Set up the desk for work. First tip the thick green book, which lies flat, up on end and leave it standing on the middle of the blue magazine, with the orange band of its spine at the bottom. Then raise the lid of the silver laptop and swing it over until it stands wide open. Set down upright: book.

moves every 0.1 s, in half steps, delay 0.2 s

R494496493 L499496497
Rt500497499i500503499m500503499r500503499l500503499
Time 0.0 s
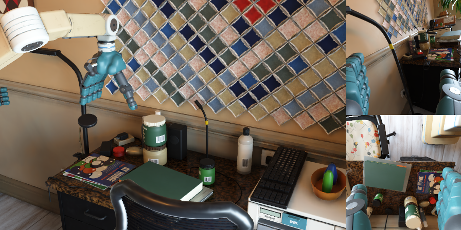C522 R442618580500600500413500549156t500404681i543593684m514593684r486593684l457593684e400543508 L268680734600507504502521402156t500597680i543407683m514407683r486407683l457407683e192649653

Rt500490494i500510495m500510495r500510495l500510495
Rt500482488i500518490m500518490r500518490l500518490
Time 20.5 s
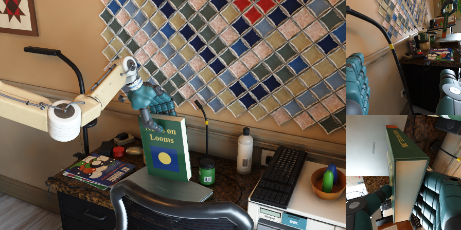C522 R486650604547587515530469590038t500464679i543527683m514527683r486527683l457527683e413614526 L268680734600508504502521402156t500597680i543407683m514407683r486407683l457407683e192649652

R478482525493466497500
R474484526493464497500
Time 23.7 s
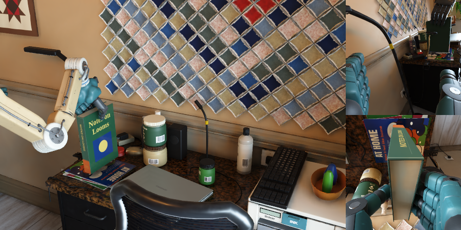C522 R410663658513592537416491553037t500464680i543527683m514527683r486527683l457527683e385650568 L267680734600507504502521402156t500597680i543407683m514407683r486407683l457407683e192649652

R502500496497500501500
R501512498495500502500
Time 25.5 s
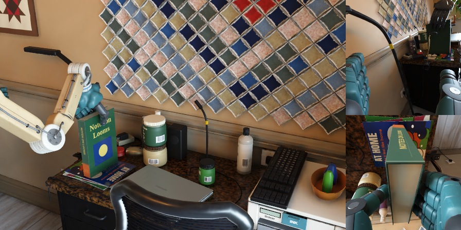C522 R410670659511594533416491553043t500460680i543529683m514529683r486529683l457529683e383651569 L268680734600507504502521402156t500597680i543407683m514407683r486407683l457407683e192649652

Rt500481500i500519500m500519500r500519500l500519500
Rt500489500
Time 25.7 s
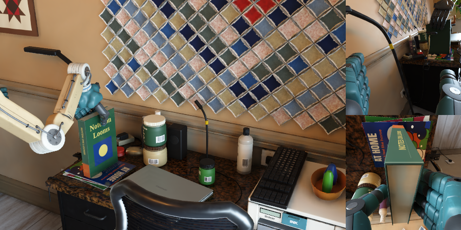C522 R410670658511594533416491553063t500452680i543542683m514542683r486542683l457542683e383651569 L267680734600507504502521402156t500597680i543407683m514407683r486407683l457407683e192649652

Rt500496500
hold
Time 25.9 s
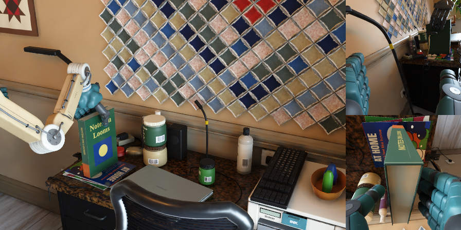C522 R410670658511594533416491553081t500443680i543550683m514550683r486550683l457550683e383651569 L267680734600507504502521402156t500597680i543407683m514407683r486407683l457407683e192649652

hold
hold
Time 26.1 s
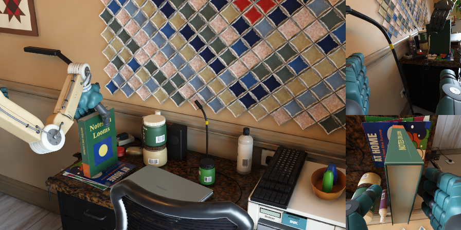C522 R410670658511594533416491553092t500439680i543557683m514557683r486557683l457557683e383651569 L267680734600507504502521402156t500597680i543407683m514407683r486407683l457407683e192649652

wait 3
R502490496
R500480496502500501500
R500462496504500500500
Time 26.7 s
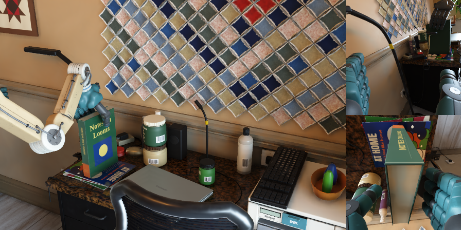C522 R410670658511594533416491553092t500439680i543557683m514557683r486557683l457557683e383651569 L267680734600507504502521402156t500597680i543407683m514407683r486407683l457407683e192649652

R501444494509500499500
R507434490511504500500
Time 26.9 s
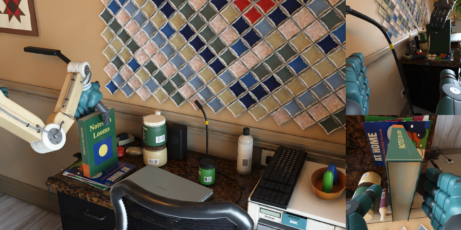C522 R410668658511593534416491553092t500439680i543557683m514557683r486557683l457557683e384651569 L267680734600507504502521402156t500597680i543407683m514407683r486407683l457407683e192649652

R516438479512510503500
R530454465508518506500
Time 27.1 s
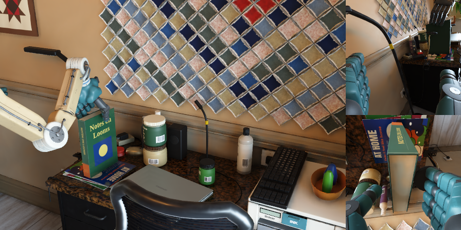C522 R410659658512592538417488554092t500439680i543557683m514557683r486557683l457557683e388647567 L267680734600507504502521402156t500597680i543407683m514407683r486407683l457407683e192649652

R545472447508526508500
R554488436508532508500
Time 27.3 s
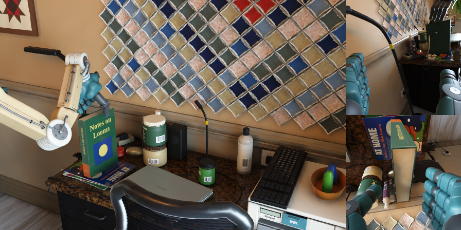C522 R412655656513591540419486557092t500439680i543557683m514557683r486557683l457557683e391646565 L267680734600507504502521402156t500597680i543407683m514407683r486407683l457407683e192649652

R557498429508536508500
R553506432507536509500
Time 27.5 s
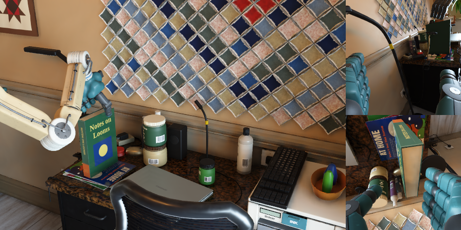C522 R419653648516590541428481567092t500439680i543557683m514557683r486557683l457557683e398641554 L267680734600507504502521402156t500597680i543407683m514407683r486407683l457407683e192649652

R546514435507536509500
R540522437508536508500
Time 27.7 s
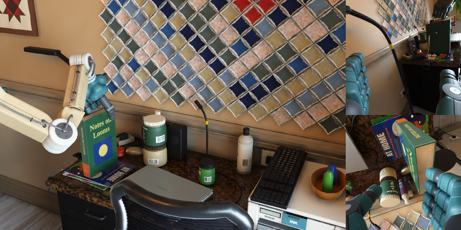C522 R425653641518589541439477576092t500439680i543557683m514557683r486557683l457557683e402637544 L267680734600507504502521402156t500597680i543407683m514407683r486407683l457407683e192649652

R538528438508536508500
R536530437508536508500
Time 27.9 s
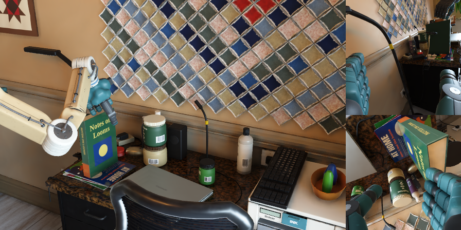C522 R428655636520589541448474581092t500439680i543557683m514557683r486557683l457557683e404636539 L268680734600507504502521402156t500597680i543407683m514407683r486407683l457407683e192649652

R536528437508536508500
R536528437507536509500
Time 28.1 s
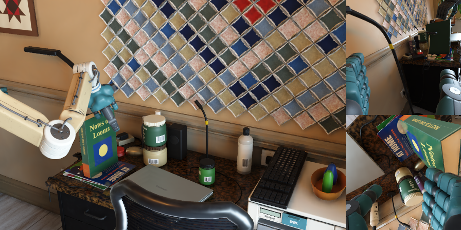C522 R432659630523588541460470587092t500439680i543557683m514557683r486557683l457557683e405633529 L268680734600507504502521402156t500597680i543407683m514407683r486407683l457407683e192649653

R533528438507536509500
R535528439506536507500
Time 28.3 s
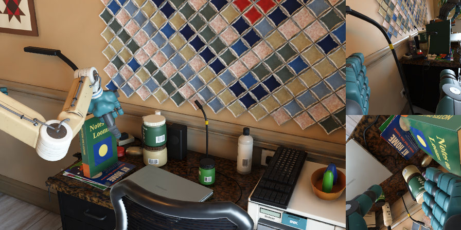C522 R437662623526588540474467591092t500439680i543557683m514557683r486557683l457557683e405629521 L268680734600507504502521402156t500597680i543407683m514407683r486407683l457407683e192649653

R536528437506536507500
R535528439508536508500
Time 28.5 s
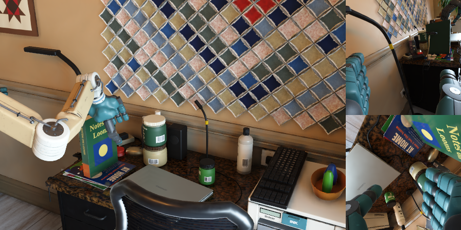C522 R441667615529588537491463593092t500439680i543557683m514557683r486557683l457557683e405623510 L268680734600508504502521402156t500597680i543407683m514407683r486407683l457407683e192649653

R533528438508536508500
R533528438505536509500
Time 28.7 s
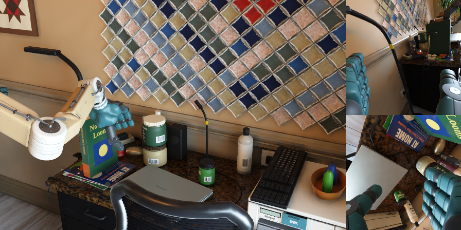C522 R445669610531588536502462592092t500439680i543557683m514557683r486557683l457557683e405621507 L268680734600508504502521402156t500597680i543407683m514407683r486407683l457407683e192649653

R533530438505536509500
R531530437508536508500
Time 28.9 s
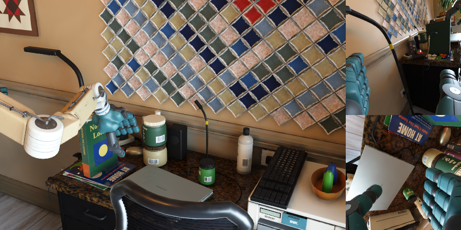C522 R448673603533588534516459590092t500439680i543557683m514557683r486557683l457557683e404617502 L268680734600508504502521402156t500597680i543407683m514407683r486407683l457407683e192649653

R530532437508536508500
R530532435506538507500
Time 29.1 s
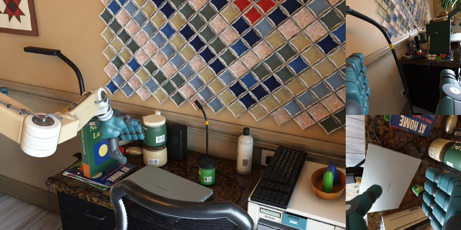C522 R452677597535588531529458586092t500439680i543557683m514557683r486557683l457557683e404614498 L268680734600508504502521402156t500597680i543407683m514407683r486407683l457407683e192649653

R530532437506538507500
R529532438506536507500
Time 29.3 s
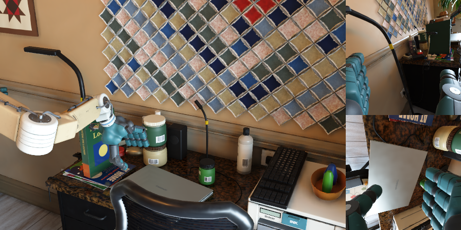C522 R457681589537589528546457578092t500439680i543557683m514557683r486557683l457557683e402610494 L268680734600508504502521402156t500597680i543407683m514407683r486407683l457407683e192649653

R529532438508536508500
R531532439508536508500
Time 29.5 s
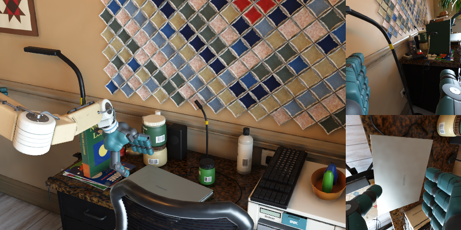C522 R459684584538589526555456572092t500439680i543557683m514557683r486557683l457557683e402610492 L268680734600508504502521402156t500597680i543407683m514407683r486407683l457407683e192649653

R530534441505536509500
R529540447505534509500
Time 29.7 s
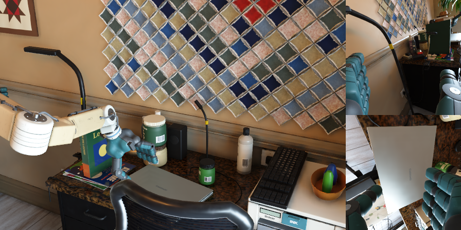C522 R464689575538590522568456559092t500439680i543557683m514557683r486557683l457557683e400609490 L268680734600508504502521402156t500597680i543407683m514407683r486407683l457407683e192649653

R532546457506534507500
R528542471505528504500
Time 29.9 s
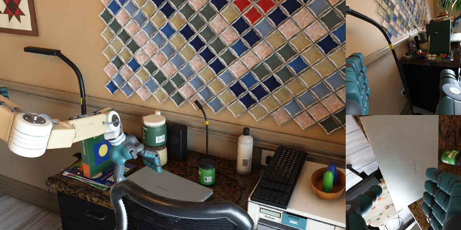C522 R466693571538591519575458551092t500439680i543557683m514557683r486557683l457557683e400610490 L268680734600508504502521402156t500597680i543407683m514407683r486407683l457407683e192649653

R519530482503520503500
R508514491502512501500
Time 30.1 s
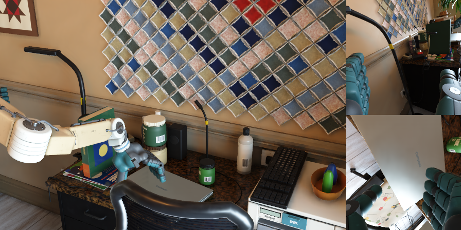C522 R470699566537591517582459541092t500439680i543557683m514557683r486557683l457557683e399614490 L268680734600508504502521402156t500597680i543407683m514407683r486407683l457407683e192649653

R502502496
hold
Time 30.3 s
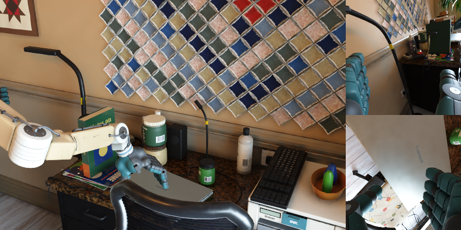C522 R472702565537592515585460535092t500439680i543557683m514557683r486557683l457557683e398618492 L268680734600508504502521402156t500597680i543407683m514407683r486407683l457407683e193649653

hold
hold
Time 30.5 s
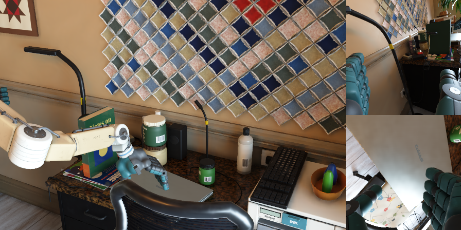C522 R472702565537592515585460534092t500439680i543557683m514557683r486557683l457557683e398619492 L268680734600508504502521402156t500597680i543407683m514407683r486407683l457407683e192649653

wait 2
R496492500
hold
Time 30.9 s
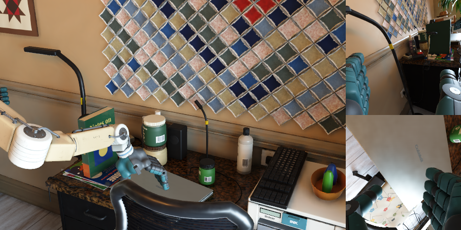C522 R472702565538591515585459534092t500439680i543557683m514557683r486557683l457557683e398620492 L268680734600508504502521402156t500597680i543407683m514407683r486407683l457407683e192649653

hold
hold
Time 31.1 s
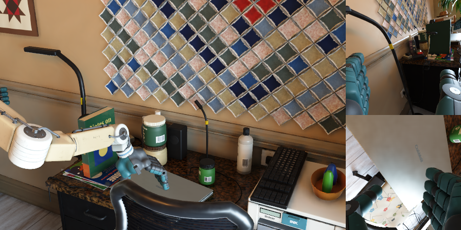C522 R472702565538591515585459534092t500439680i543557683m514557683r486557683l457557683e398619492 L268680734600508504502521402156t500597680i543407683m514407683r486407683l457407683e192649653

R497514501
R498534504
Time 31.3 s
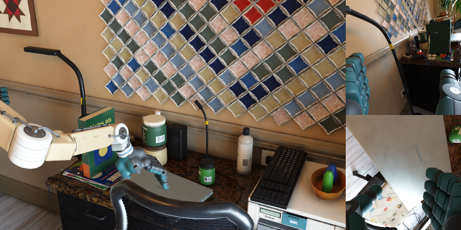C522 R472702565538591515585459534092t500439680i543557683m514557683r486557683l457557683e398619492 L268680734600508504502521402156t500597680i543407683m514407683r486407683l457407683e192649653

R502548505
R504550506
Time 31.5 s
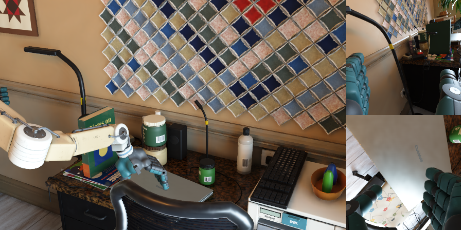C522 R472703565538591515585459534092t500439680i543557683m514557683r486557683l457557683e397621492 L268680734600508504502521402156t500597680i543407683m514407683r486407683l457407683e192649653

R507538509
R508520512
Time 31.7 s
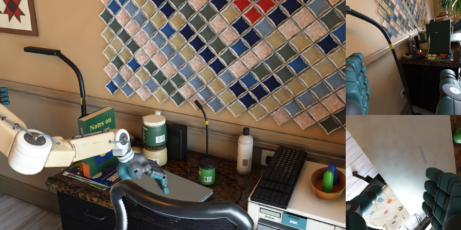C522 R473709566537592515585460534092t500439680i543557683m514557683r486557683l457557683e396627495 L268680734600508504502521402156t500597680i543407683m514407683r486407683l457407683e192649653

R510504513
R509496515
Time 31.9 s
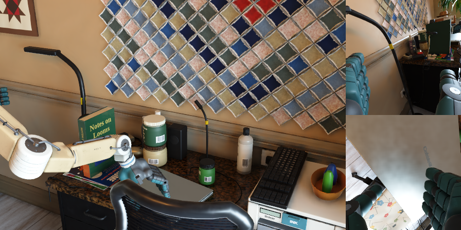C522 R474714567537592515585460534092t500439680i543557683m514557683r486557683l457557683e394632498 L268680734600508504502521402156t500597680i543407683m514407683r486407683l457407683e192649653

R507486509
R504478506
